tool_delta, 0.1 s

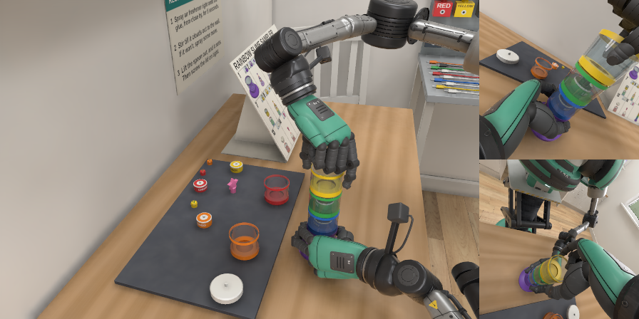R 135 375 551, 0 100 0, 68 0 -74, 46, tips 15 5 124, 15 88 126, 6 43 74, -10 41 66, -21 39 59. L 133 519 563, -2 36 93, 100 -2 3, 39, tips 15 -16 124, 24 -68 125, 6 -73 125, -10 -44 55, -22 -42 51. Base. Camera 558, -2 53 85, 100 4 0

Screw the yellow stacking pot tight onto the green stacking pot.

R500500499500500500501t500501500i500500500m500500500r500500500l500500500 L500500500500501500485t501465490i497517495m499516495r500500500l500500500 B500500500
